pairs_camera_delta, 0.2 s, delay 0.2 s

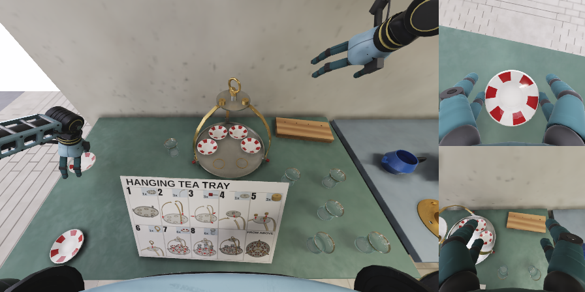R 331 -219 455, 0 -5 100, 100 0 0, 108, tips 19 -62 131, 19 62 131, -19 58 131, -19 -58 131. L -555 61 635, -42 62 66, -21 -78 59, 108, tips 18 62 131, 19 -62 131, -19 -53 133, -19 53 133. Base. Head 0 52. Camera 635, 0 -61 -79

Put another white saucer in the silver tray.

R: position x=+0 y=+0 z=+0 rotation rx=+0.0 ry=+0.0 rz=+0.0 grip=+1 thumb thumb_x=+0 thumb_y=+0 thumb_z=+0 index index_x=+0 index_y=+0 index_z=+0 ring ring_x=+0 ring_y=+0 ring_z=+0 | L: position x=+124 y=-5 z=-25 rotation rx=-0.5 ry=+15.7 rz=+20.1 grip=+1 index index_x=+0 index_y=+0 index_z=+0 middle middle_x=+0 middle_y=+15 middle_z=+2 ring ring_x=+0 ring_y=-15 ring_z=+2 | base forward=+0 left=+0 turn_left=+0.0
